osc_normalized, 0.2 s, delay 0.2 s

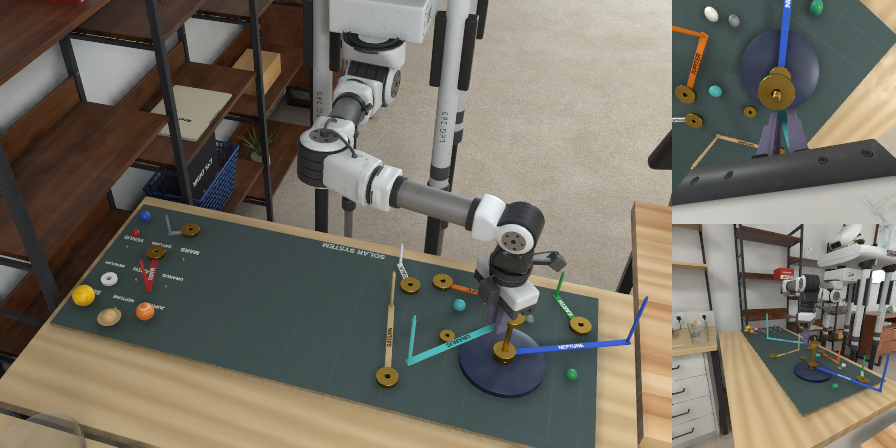R 694 350 145, 0 0 -100, 73 68 0, 11. Base. Camera 1542 305 1086, -72 -21 -66, -29 96 0

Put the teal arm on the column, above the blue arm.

[0.002, 0.000, -0.081, 0.000, 0.000, 0.000, 1.00, 0.000, 0.000, 0.000]
